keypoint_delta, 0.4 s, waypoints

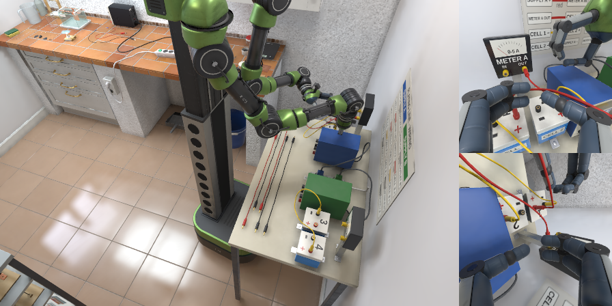R 496 968 1014, 33 68 65, 30 -73 61, 15, tips 0 -16 129, 12 16 131, -12 16 131. L 462 978 1114, 78 22 -59, -62 15 -77, 15, tips 0 16 129, 12 -16 131, -12 -16 131. Base. Camera 1180, -3 76 65, 100 4 0

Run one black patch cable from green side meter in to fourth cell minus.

R398513442506516471527515471t500499500i500500500m500500500 L519449446433593504455583489t500500500i500500500m500500500 B500500500
